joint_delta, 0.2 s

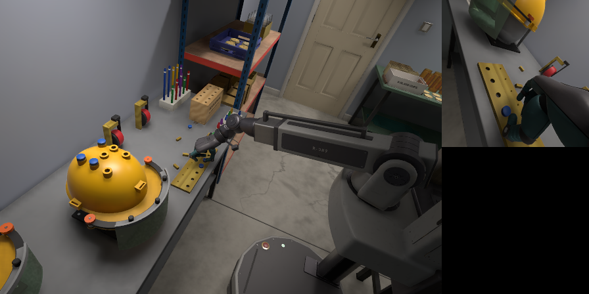R joints 15 71 64 40 -50 -71, 636 -47 36, 4 3 -100, 81 59 5, 14, tips 17 25 104, 17 71 106, 6 36 87, -8 31 78, -18 32 70. Torso joints 689. Base. Camera 395 671 782, 18 -74 -65, -91 -38 18

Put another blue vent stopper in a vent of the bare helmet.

R508496501500499491499t500500501i500500500m500500500r500500500l500500500 B500500500
